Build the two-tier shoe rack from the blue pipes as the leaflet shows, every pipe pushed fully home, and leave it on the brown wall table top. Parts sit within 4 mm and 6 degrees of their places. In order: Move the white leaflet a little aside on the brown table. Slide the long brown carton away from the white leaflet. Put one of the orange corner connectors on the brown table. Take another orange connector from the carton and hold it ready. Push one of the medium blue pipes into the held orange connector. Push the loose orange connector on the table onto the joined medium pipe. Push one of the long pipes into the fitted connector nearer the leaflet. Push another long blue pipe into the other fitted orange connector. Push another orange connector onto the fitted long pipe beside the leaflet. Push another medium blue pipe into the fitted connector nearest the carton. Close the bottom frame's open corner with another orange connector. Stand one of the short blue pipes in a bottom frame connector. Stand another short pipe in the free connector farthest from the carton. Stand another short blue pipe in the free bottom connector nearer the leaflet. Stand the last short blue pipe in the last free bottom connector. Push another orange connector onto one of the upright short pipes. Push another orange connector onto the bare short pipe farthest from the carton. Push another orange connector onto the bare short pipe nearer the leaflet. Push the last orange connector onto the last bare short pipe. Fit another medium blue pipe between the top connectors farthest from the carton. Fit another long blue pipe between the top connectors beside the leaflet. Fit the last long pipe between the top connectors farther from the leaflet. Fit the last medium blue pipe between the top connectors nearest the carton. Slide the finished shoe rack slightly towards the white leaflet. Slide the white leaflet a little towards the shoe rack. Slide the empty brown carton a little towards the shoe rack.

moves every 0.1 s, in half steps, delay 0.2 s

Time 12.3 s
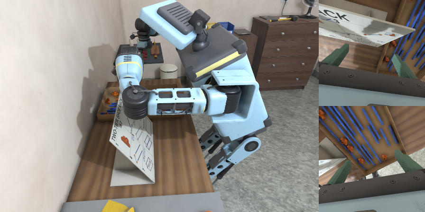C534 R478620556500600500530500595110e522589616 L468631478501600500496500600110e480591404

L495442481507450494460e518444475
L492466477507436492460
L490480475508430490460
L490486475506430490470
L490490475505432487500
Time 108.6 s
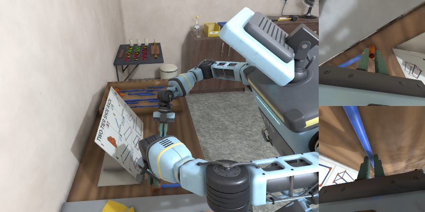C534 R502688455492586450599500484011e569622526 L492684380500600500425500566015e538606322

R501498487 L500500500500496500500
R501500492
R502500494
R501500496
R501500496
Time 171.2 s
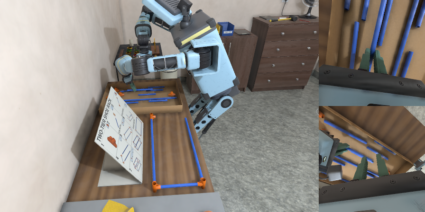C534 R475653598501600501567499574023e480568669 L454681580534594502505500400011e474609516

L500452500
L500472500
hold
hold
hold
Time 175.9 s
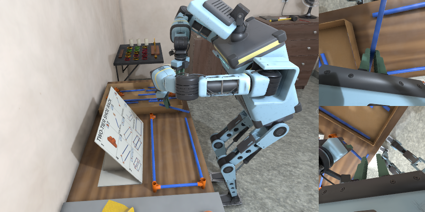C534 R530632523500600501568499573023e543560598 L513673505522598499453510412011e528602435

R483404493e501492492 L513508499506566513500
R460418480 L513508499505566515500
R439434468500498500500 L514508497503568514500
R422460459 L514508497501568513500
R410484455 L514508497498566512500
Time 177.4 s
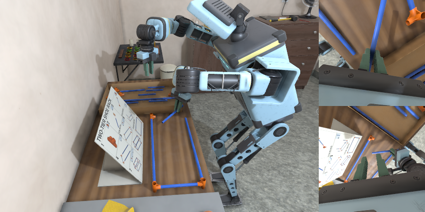C534 R486623501501600501567499574023e530574564 L525680503476597492437491577011e529594438

R500604500 L509534499485542505500
R500604500 L504542500493520502500
R500604500 L503528499497506501500
R500602500e491546495
R500596500
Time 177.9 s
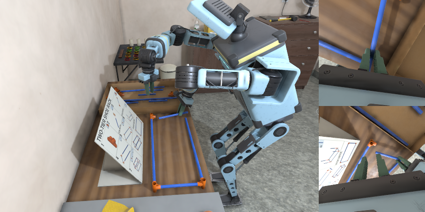C534 R486652501500600500567499574023e526588566 L528688503468594490472500596011e528597444

R500586500 L500500500
R500570500
R500554500
R500528500
hold
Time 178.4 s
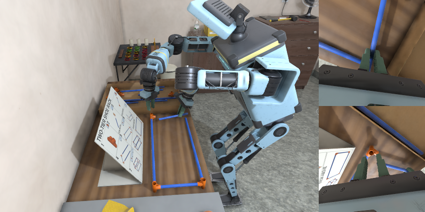C534 R486675501501600500567499574023e525599564 L528688503468594490471500596011e528597444

R500500500
hold
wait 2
R497514501502504501500
R497526503502506501500 L499500502
R497530503500504500500 L494500515500502500500
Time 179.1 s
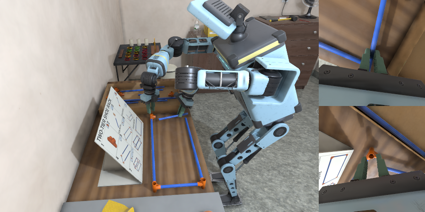C534 R486678501500600500567500574023e525601563 L528688503468594490471500596011e528597444

R497524501 L488500530e500498522
R500512500 L487502534501502498500e502500529
L488504530
R500502500 L493502517
hold
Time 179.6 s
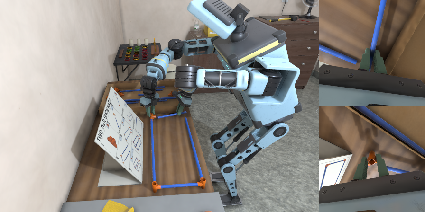C534 R485684501500600501569500572023e525604562 L526688509468594490473500596011e529597449

hold
R500498500500502500477 L500500500
hold
R500500500
hold
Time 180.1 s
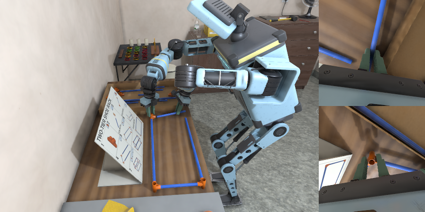C534 R485684501500600501570499572016e525604562 L525688510468594491473500596011e529597450

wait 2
L494498498
L489498496
R500500500500498500500 L488498498
L492500499
L494500500
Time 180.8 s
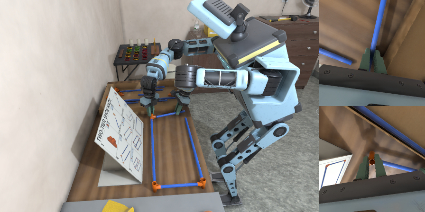C534 R485684501500600501570499572015e525604562 L524688509468594491473500596011e529597449

L494500500
L495500502
L497500503
R502500501500500500500 L499500504
L501500503500502500500
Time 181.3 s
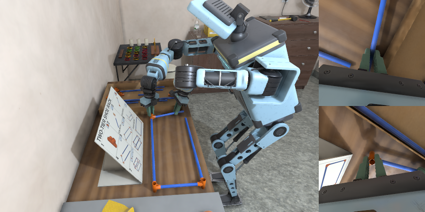C534 R485684501500600501569500572015e525604562 L522688510468594491473500596011e529597449

L502500494500510500500
R501500498500498500500 L502500484500518500500
R501500498500496500500 L502498479500520500500
R501500498500496500500 L500498478500520500500
L498500478500518500500
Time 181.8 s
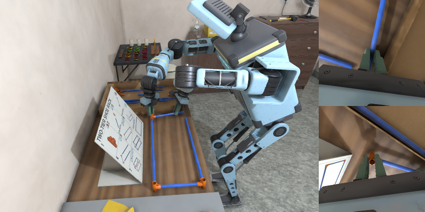C534 R485684501500600501568500573015e525604563 L522688508468594493481500598011e528596445

R500502500500498500500 L499500480500516500500
L498500489500510500500
R500500500500498500500 L495500496
hold
hold
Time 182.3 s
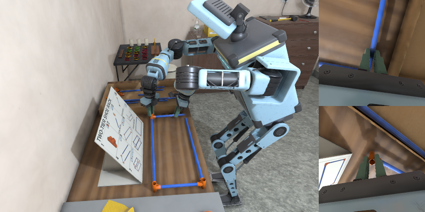C534 R485684501500600501567500575015e525604563 L522688503467594498494500600011e529595440

hold
hold
hold
R499500502
hold
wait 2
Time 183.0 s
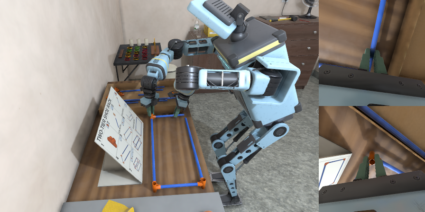C534 R485684501500600500566500575015e525604563 L522688503467594498494500600011e529595440

L496500499
L492500499
L492500499
L492500499
L494500500
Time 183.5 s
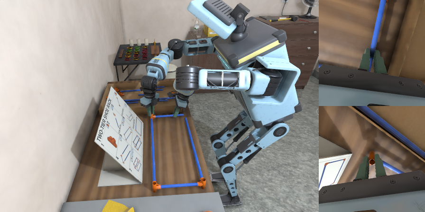C534 R485684501500600500566500575015e525604563 L520688503467594498494500600011e529595440

L496500499
L494500498
L494500498499498502500
L496502500499498504500
L496506500499498508500
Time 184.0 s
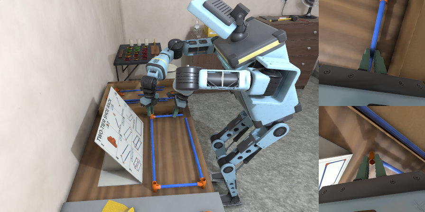C534 R485684501499600500566500575015e525604563 L520688503467594498494500600011e529595440

L496508499500500511500
L496508499498500510500
L496508499498498510500
L496508500501498509500
L496504499500500506500
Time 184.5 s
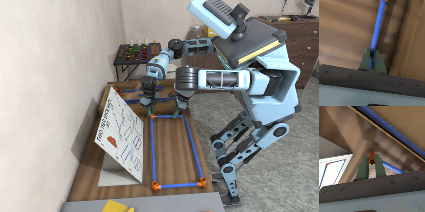C534 R485684501499600500566500575015e525603563 L519690503460592497494500600011e528596442

hold
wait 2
L498500499
R502502501501500498510 L500500500499500502511
R502502501501500498508
hold
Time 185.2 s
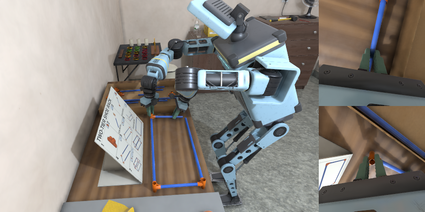C534 R485684501499600500566500575015e525604563 L520691503458591498494500600011e528597443

hold
R501496498 L500496500
R501482498 L500476500
R500466500 L500452500
R500456500 L502434501
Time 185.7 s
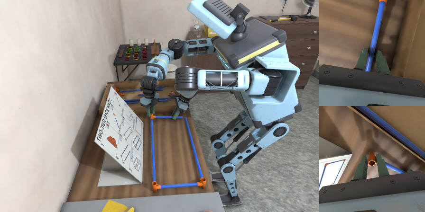C534 R485683501500600501566500575023e525603563 L519690503458591497494500600022e528595442

R500452500 L499424502e509442488
R499454502e499484504 L498424499e512442485
R500460500e500474504 L496434499e510452485
R500480500 L498462499
hold
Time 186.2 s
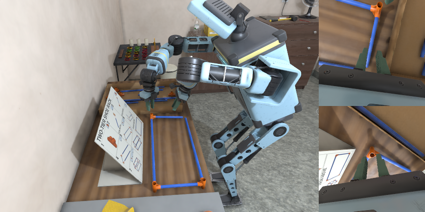C534 R485671501500600501567500575023e525596565 L519671503457590497494500600022e531581438

hold
R500500500
L500500500
hold
B500498500
B500494500
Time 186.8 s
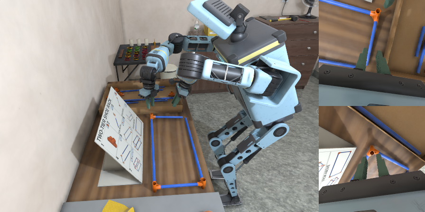C534 R485669501500600501566500575023e525595564 L519668503458591497494500600022e531580438

B500489500
B501483500
B501477500
B500473499
B500470499
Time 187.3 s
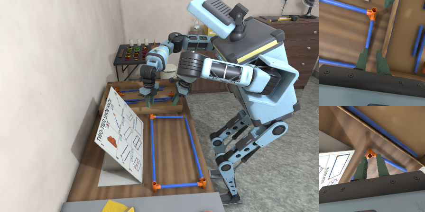C534 R485669507500600501566499575023e525595572 L519668509458591497494500600022e531580445

B501467500
B501466500
B501465499
B501466499
B500468500
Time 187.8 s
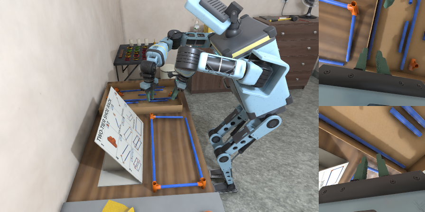C534 R484669525500600501567500575023e524595590 L518668527458591497495500600022e530580464

B500470500
B501473500
B501478500
B500484499
B500489499
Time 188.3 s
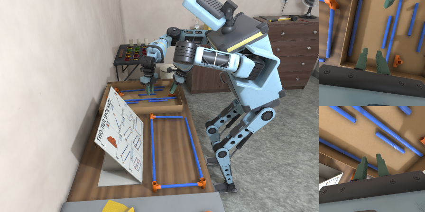C534 R484669542500600501567500574023e524595606 L517668544458591497495501600022e529580480

hold
hold
hold
hold
hold
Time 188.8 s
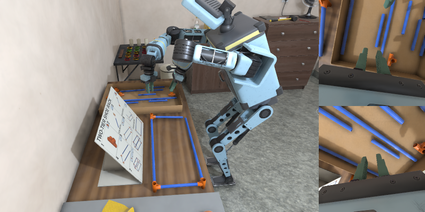C534 R483669546500600501567500574023e524595609 L517668548458591497495500600022e529580482

R516486525500496500500
R532470551500494500500
R542458570500492500500
R549454579500488500500
R552452582500488500500
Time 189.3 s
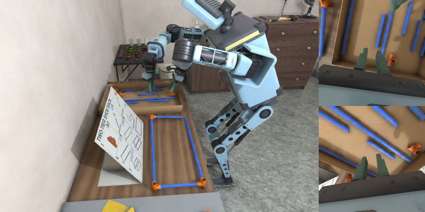C534 R487666551500600501565500576023e524592616 L517668547458591498495500600022e529580482

R551452584501490498500
R551452584499490497500e538464590
R551452584499488497500 L499500502503496499503
R553452585501488498500 L501502513511476494500
R553452585501488498500 L503506527520454486500
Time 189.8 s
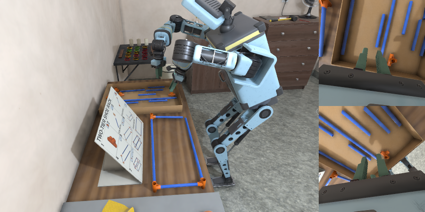C534 R502652576499600500556501583023e535579647 L517668548458591498495500600022e529581482

R553452585501488498500 L504510534524442483500
R551452584501488498500e568486580 L504510534524438483500
R551452584501490498500 L504508534521438485500
R553450585501490498500 L503508536519436484500
R553452585501488498500 L503508536517436483500e497522520
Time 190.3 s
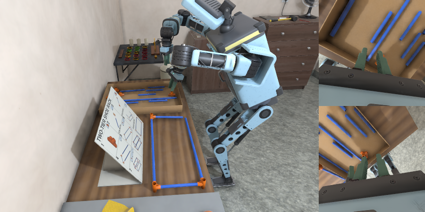C534 R516639599500600500546501589023e552576670 L518670555471596498448486585025e527589486

R551452584501488498500 L504508534515436482500
R551452584502488501500e578534558 L504506534512436481500
R552454582502488501500 L504508534509436482500
R543460570501490498500 L503510536508436484500
R533468553501494498500 L504516534507438483500
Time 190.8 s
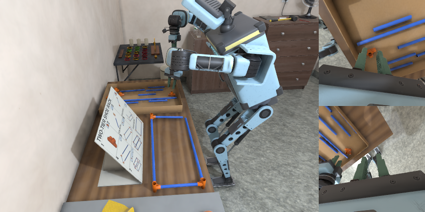C534 R530625621499600500536501593023e574583687 L519672565489599499407490536025e526596492

R517484528 L502530522502456488500
R505496510 L500540511500478494500
R499500502 L501528503501492498500
hold
L500500500
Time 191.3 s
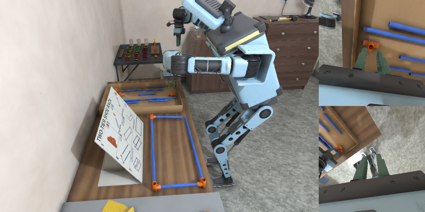C534 R536620631500600500533500594023e581586691 L520679571501600499400501496025e526604497

hold
hold
R500500500500498500500
L502508501
L504524500500502500500
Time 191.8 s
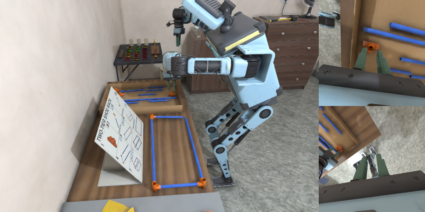C534 R536620631500600500532500595023e581586690 L520679571500600500400500496025e526604497

L505534498
L503532499
L500522500
L500508500
hold
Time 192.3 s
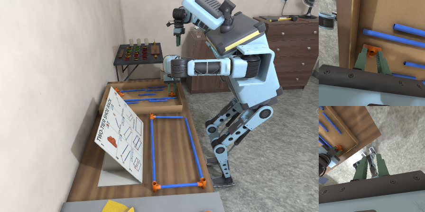C534 R536620631500600500532500595023e581586690 L521686571500600500400500497025e527608498

L500500500
L500500500502500501475
hold
hold
L499510497498500499500
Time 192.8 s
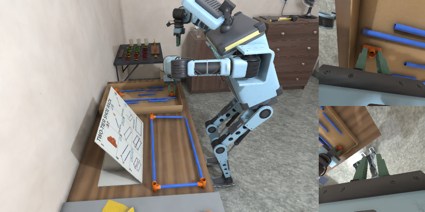C534 R536620631500600500532500595023e581586690 L521685571500600501400500497015e527607497

L501508498
hold
hold
R494506472492506499500 L501488498
R486512443481510499500 L501466498500502500500
R480516419475514499500 L500450496504508501500
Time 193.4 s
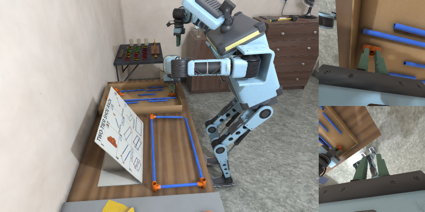C534 R536620630500600499533501594023e580586690 L521686571500600500400500497015e527607497

R476520407469516497500 L500448489506516500500
R476520401467516496500 L499448480514532501500e498472445
R476518401467518496500 L500452472522548504500e500476423
R477518399468518494500 L500454468527556508500e504486407
R475520398466516493500 L500458466529556509500e509498405
